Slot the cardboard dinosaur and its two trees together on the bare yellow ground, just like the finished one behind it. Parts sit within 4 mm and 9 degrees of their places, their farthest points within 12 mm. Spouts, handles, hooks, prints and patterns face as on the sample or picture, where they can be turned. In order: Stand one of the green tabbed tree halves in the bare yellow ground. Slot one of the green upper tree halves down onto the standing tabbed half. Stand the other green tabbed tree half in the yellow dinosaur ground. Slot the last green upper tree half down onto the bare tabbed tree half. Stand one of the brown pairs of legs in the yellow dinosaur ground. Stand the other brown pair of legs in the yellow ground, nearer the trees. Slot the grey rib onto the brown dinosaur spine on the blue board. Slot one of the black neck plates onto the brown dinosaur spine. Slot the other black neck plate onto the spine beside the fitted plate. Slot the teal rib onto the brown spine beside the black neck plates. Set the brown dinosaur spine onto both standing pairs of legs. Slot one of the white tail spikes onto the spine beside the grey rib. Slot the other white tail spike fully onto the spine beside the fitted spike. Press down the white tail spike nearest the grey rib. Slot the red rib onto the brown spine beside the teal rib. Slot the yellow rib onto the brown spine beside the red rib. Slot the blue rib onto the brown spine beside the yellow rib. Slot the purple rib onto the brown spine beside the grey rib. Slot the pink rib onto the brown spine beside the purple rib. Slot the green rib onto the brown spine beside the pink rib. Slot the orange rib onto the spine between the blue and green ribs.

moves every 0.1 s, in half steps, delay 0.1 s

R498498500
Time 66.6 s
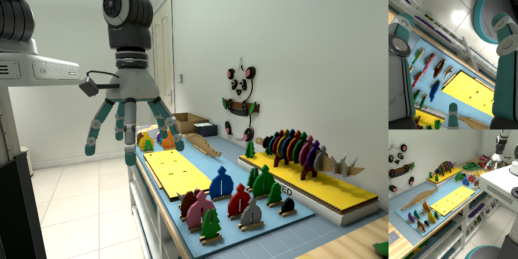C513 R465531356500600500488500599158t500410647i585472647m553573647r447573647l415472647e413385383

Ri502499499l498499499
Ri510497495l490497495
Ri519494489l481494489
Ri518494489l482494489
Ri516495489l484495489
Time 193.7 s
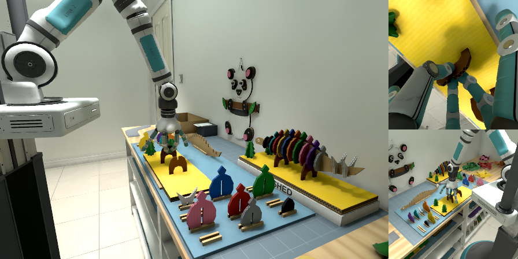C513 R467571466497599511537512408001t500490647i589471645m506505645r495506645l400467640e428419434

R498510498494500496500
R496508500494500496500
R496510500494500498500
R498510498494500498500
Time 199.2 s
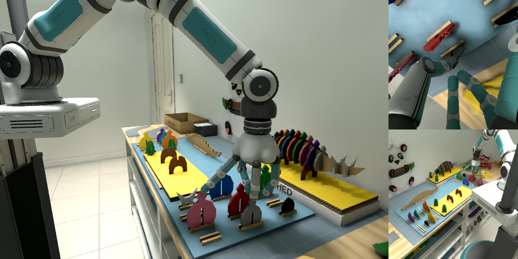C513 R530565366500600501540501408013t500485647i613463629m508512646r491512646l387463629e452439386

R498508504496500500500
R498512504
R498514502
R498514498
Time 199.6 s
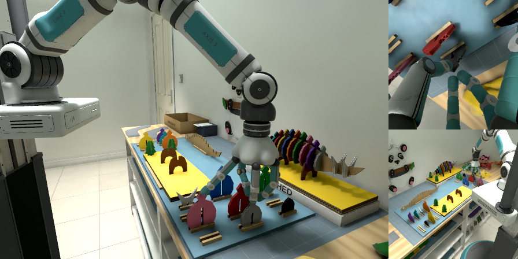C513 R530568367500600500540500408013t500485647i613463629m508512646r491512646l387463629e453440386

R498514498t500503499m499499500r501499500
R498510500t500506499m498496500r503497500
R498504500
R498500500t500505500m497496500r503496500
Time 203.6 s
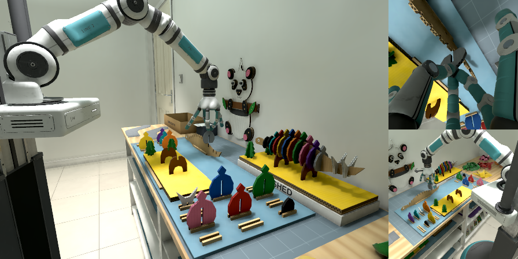C513 R512555497500600499540499408002t500492645i589471645m506508646r494508646l400468640e441438447

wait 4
R498498496
hold
hold
Rm490483487r511485488
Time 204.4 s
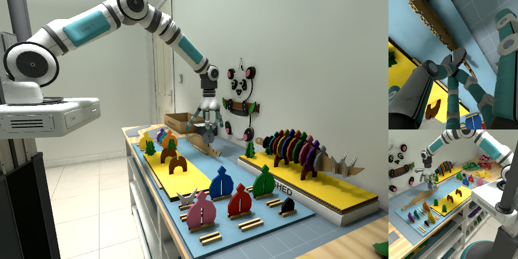C513 R512555496500600500540500408002t500492645i589471645m506508646r494508646l400468640e441438447

hold
hold
R500498496
R500500496502500498500
R500500496502500496500
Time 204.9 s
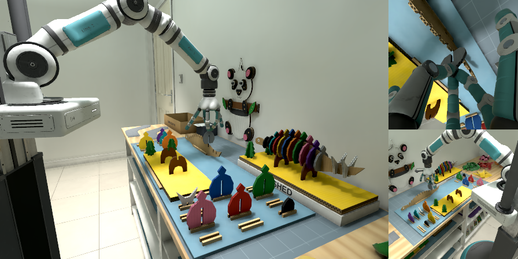C513 R512555496500600500540500408002t500492645i589471645m506508646r494508646l400468640e441438447

R498500496
hold
R498500498
R498502498
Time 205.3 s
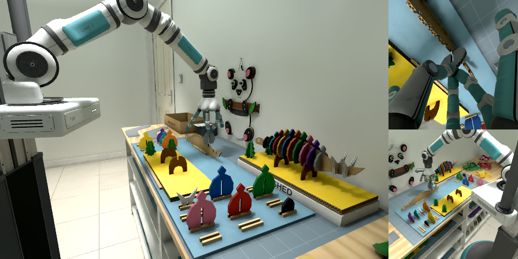C513 R512555496501600501540500408002t500492645i589471645m506508646r494508646l400468640e441437446

R498506498
R498508498
R498508498
R498508498
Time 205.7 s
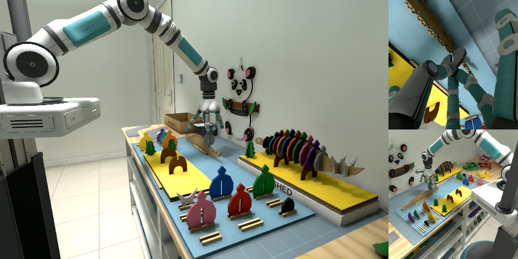C513 R512557496501600501540500408002t500492645i589471645m506508646r494508646l400468640e441438447

R498510496
R498512496
R498512496
R498512498
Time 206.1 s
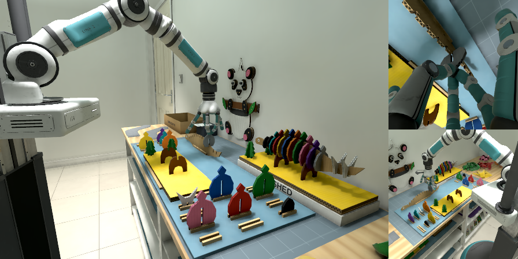C513 R512559496501600501540500408002t500492645i589471645m506508646r494508646l400468640e442439447

R498512498
R498512498
R498512498
R498512498
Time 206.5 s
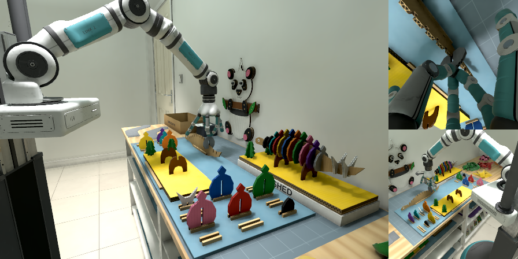C513 R512561496501600501540500408002t500492645i589471645m506508646r494508646l400468640e442440448

R498512496
R498512496
R498512496
R498512498
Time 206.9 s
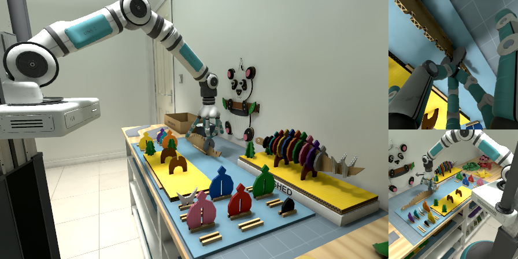C513 R512564496501600501540500408002t500492645i589471645m506508646r494508646l400468640e443442448

R498512498
R498512498
R498512498
R498512496
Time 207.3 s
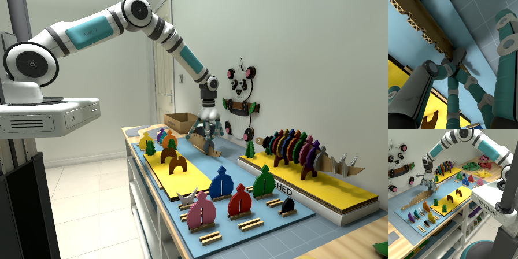C513 R512566496501600501540500408002t500492645i589471645m506508646r494508646l400468640e444443448

R498512496
R498512498
R498512498
R498512498
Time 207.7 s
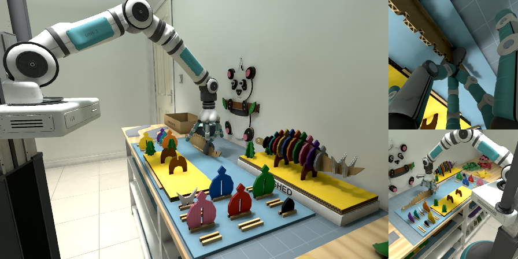C513 R512569496501600501540500408002t500492645i589471645m506508646r494508646l400468640e444444449

R498512496
R498510496
hold
hold
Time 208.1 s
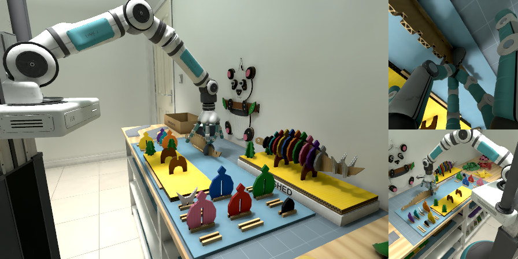C513 R512570496502600501540500408002t500492645i589471645m506508646r494508646l400468640e445445449

R498502498t500510494m494491494r505492495
R498500498t500500501m500499500r500499500
Rt500499500m500501500r500501500
R496500496
Rt500500499m500500499r500501499
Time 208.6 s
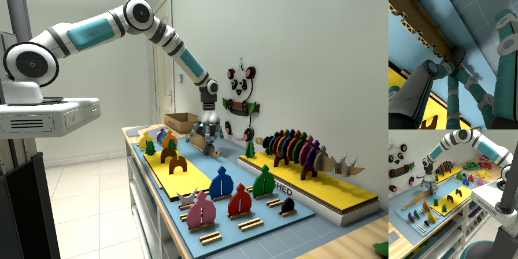C513 R513570496501600501540500408006t500490646i589471645m507509647r493509646l400468640e445445449

Rt500499499m501501499r499501499
Rt500498499
Rm501501500
R500496498
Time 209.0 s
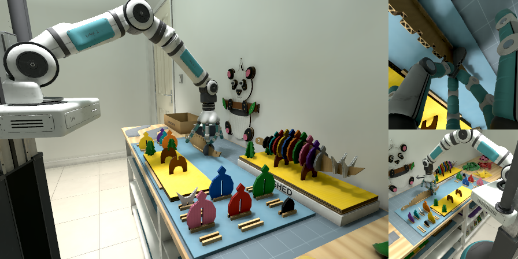C513 R512570496501600501540500408009t500488645i589471645m508510646r493510645l400468640e445445449

R500486498t500499501i508498496r500501501l496499497
R498474498t500498501i513496492m500501501r499501501l493498495
R498452498t500498501i515495491r499501501
R498432498i513496491m500501501l493498494
